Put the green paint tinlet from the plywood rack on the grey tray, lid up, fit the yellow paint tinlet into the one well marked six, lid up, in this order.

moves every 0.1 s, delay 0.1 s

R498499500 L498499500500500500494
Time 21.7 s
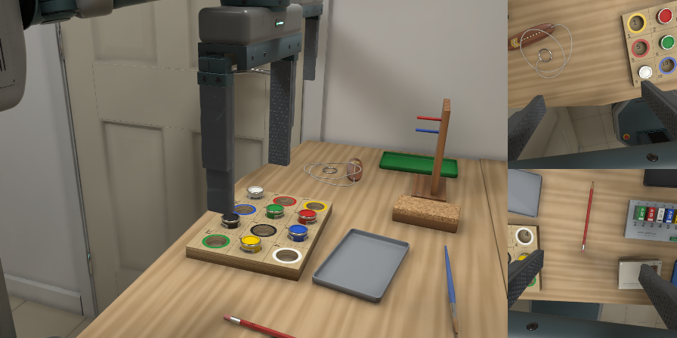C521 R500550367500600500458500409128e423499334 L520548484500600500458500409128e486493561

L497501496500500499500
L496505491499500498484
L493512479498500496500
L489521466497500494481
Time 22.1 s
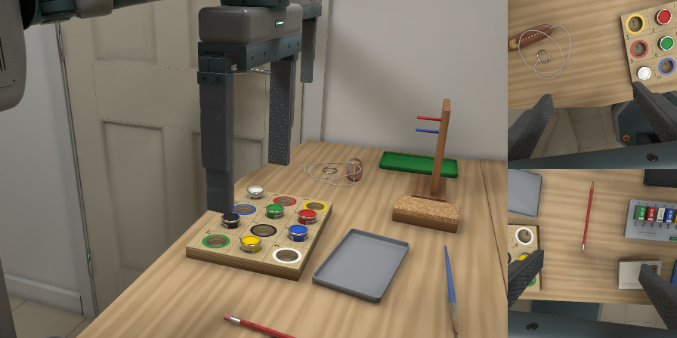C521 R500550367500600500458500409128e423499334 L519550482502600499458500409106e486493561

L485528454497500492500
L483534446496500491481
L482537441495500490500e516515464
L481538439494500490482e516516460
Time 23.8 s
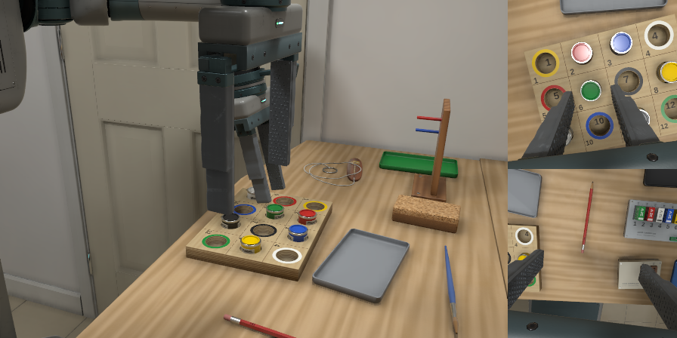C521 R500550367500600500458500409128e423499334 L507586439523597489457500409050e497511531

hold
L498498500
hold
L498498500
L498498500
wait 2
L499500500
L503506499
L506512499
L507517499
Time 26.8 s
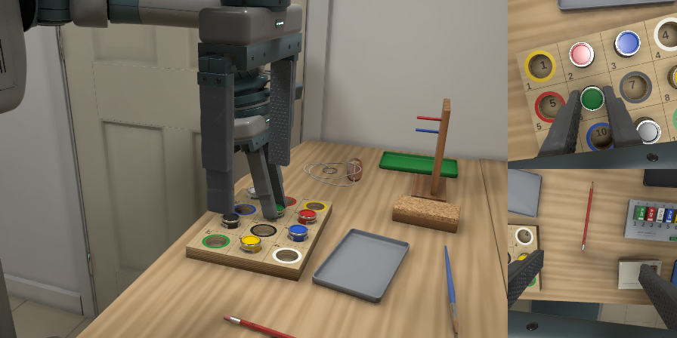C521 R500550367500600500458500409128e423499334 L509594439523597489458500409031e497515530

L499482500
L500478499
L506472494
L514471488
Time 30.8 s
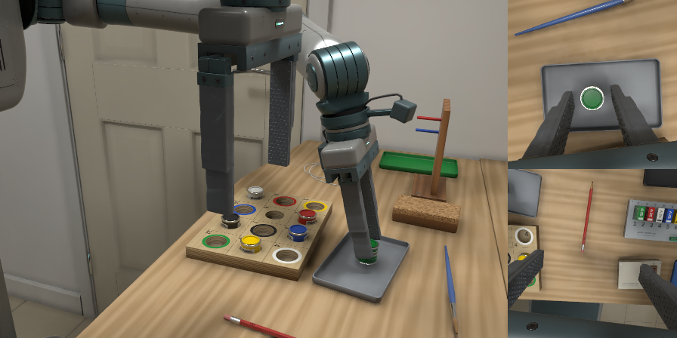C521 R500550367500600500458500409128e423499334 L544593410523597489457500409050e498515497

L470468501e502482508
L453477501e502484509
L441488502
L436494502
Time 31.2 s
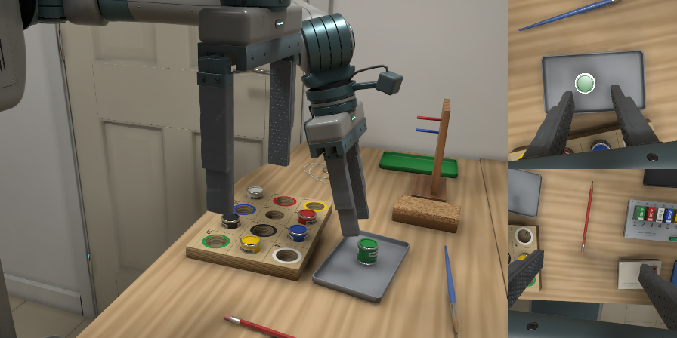C521 R500550367500600500458500409128e423499334 L534584410524597489458500409050e499509501

L433498502
L433499502
L437501502
L443503502e499503493
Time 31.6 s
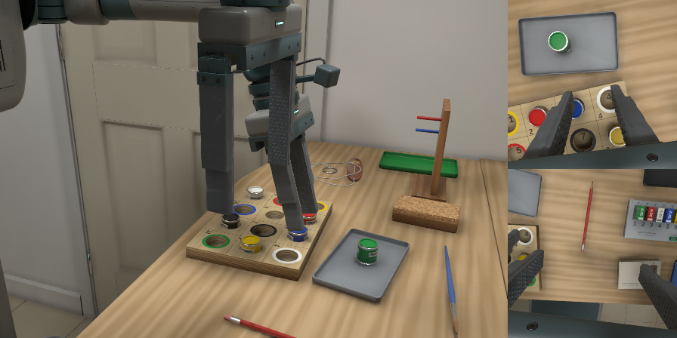C521 R500550367500600500458500409128e423499334 L513583410524596489458500409050e499509503

L457507502e499503492
L472509501
L485508501
hold
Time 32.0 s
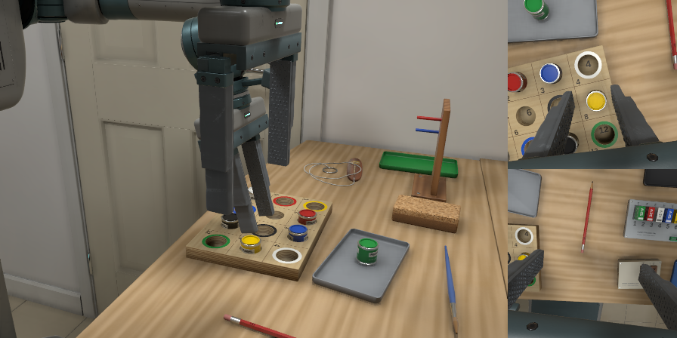C521 R500550367500600500458500409128e423499334 L500586411524597489458500409050e499510501

L496501501500500500500
hold
hold
hold
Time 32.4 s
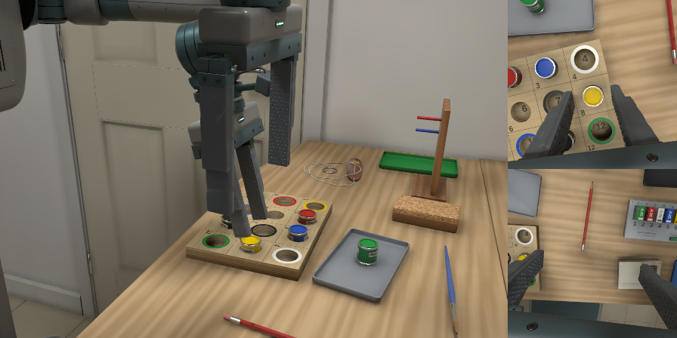C521 R500550367500600500458500409128e423499334 L499586411524597489458500409050e499510501

L500505500
L500511500
L499517500
L499518501
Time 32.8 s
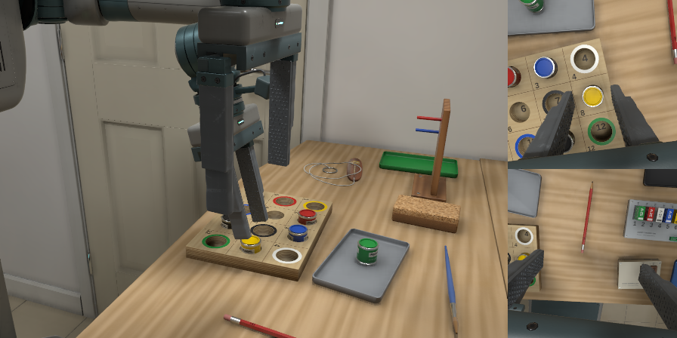C521 R500550367500600500458500409128e423499334 L499589411524597489458500409050e498512501

L499516501
L499512501
L499507501
hold
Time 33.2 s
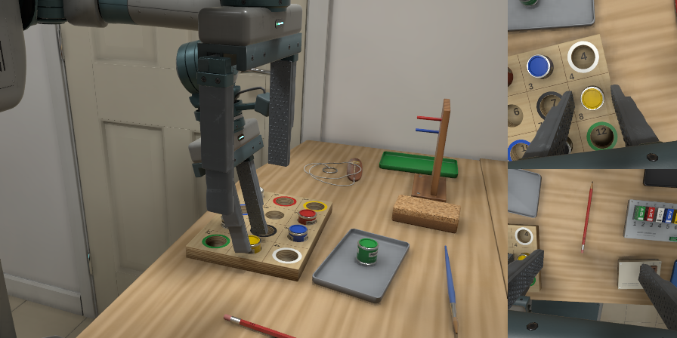C521 R500550367500600500458500409128e423499334 L499594411524597489458500409050e498515501

hold
L499499500500500500460
L499499500500500500460
L499499500500500500460
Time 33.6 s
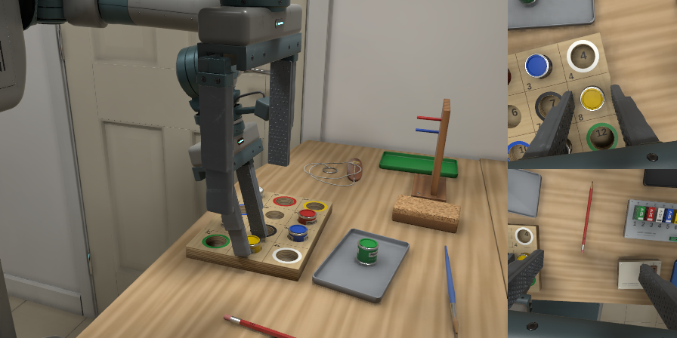C521 R500550367500600500458500409128e423499334 L499594411524597489458500409033e498515501

L499499500500500500490
L499499500500500500490
L499499501500500500490
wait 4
L499495500
L499490500
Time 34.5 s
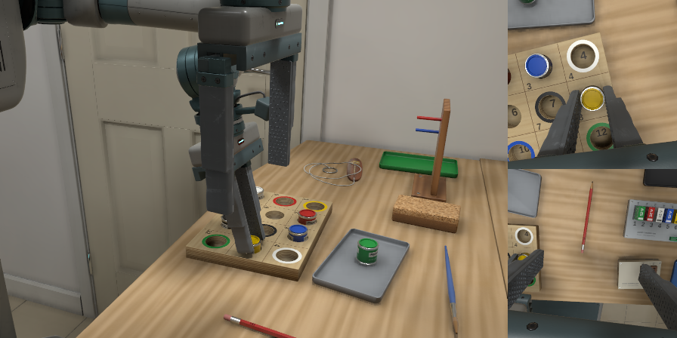C521 R500550367500600500458500409128e423499334 L499594411523597489458500409031e498515501

L499483500
L500477502
L503473510499500498500
L507471522498500497500
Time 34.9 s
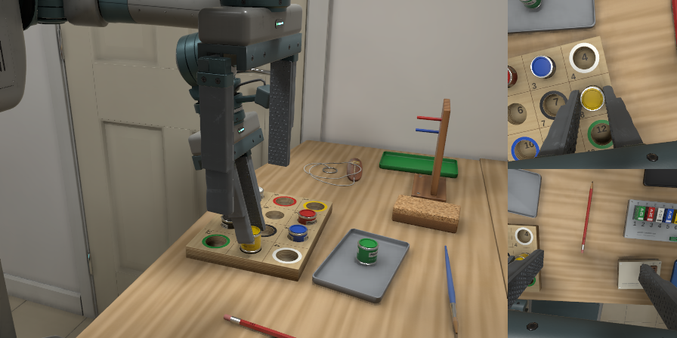C521 R500550366500600500458500409128e423499334 L500588411524596489458500409031e499512502

L514478540498500496500e503485544
L519486555498500495500
L521495562498500495500
L521499560498500495500
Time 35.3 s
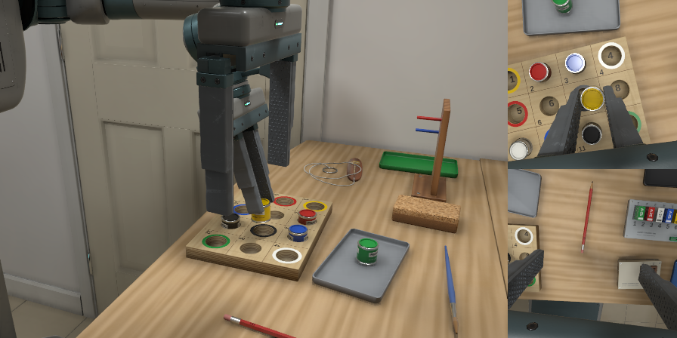C521 R500550367500600500458500409128e423499334 L505583426529595486458500409031e499508518

L516505547498500496500
L510508531499500497500
L505507516
hold
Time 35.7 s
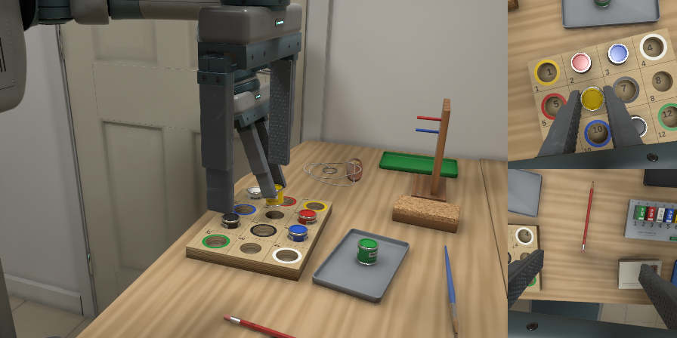C521 R500550367500600500458500409128e423499334 L509585438532593485457500410031e497510532

hold
hold
hold
L499504501
L499508501
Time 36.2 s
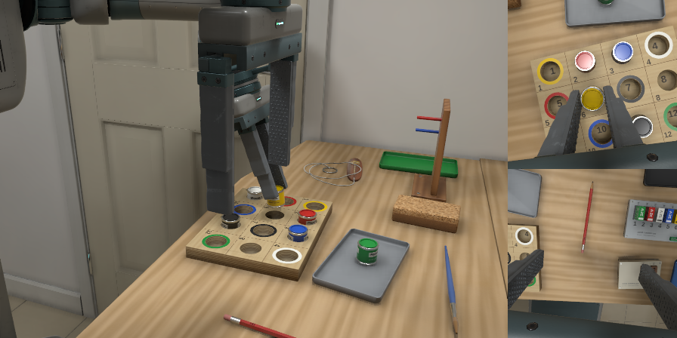C521 R500550367500600500458500409128e423499334 L509585439533593485457500410031e497511533

L499511501e500505498
L499511500e500505497
L499508500e500505497
L499507500e500505498
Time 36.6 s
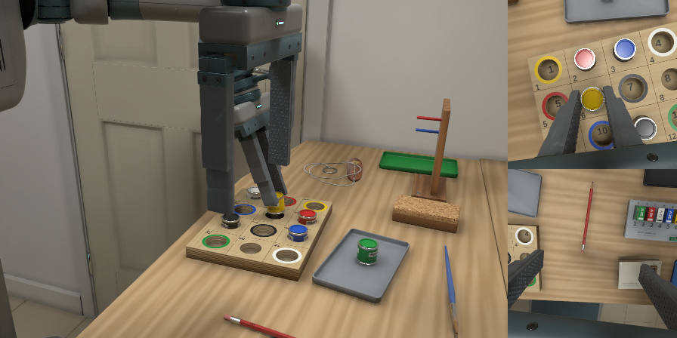C521 R500550367500600500458500409128e423499334 L510589439532593485458500409031e497512533

L498506500e500505498
L498505500e500504498
L498505500501500502500e501501496
L499505501502500505500e501500495
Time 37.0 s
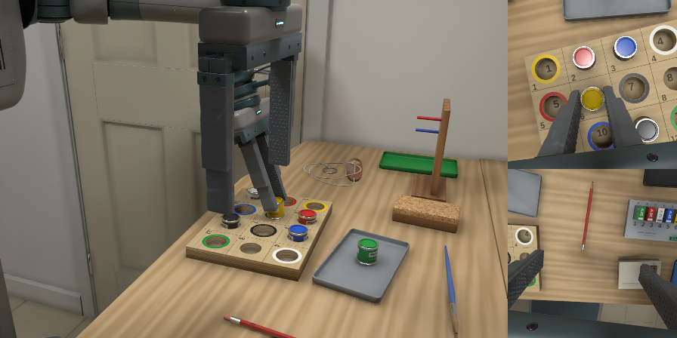C521 R500550367500600500458500409128e423499334 L509591439532593485457500410031e497513532

L500507500504500507500e502501491
L500509500504500508500
L501511500503500507500
L501513500
